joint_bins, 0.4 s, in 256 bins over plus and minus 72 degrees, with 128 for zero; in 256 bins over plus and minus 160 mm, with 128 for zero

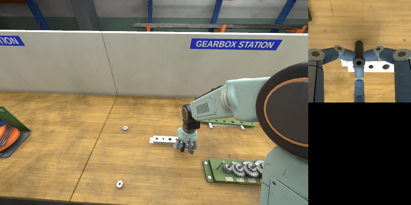R joints -11 16 118 -3 38 -47, 390 79 52, -1 0 -100, 49 87 -1, 16, tips 0 -17 131, 13 7 132, -14 7 131. Torso joints 250. Base. Camera 58 215 645, 75 4 -66, 6 -100 0

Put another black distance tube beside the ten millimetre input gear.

131 119 130 129 135 124 1 128 127 129 130 129 130 126 130 130 128 128 128 128
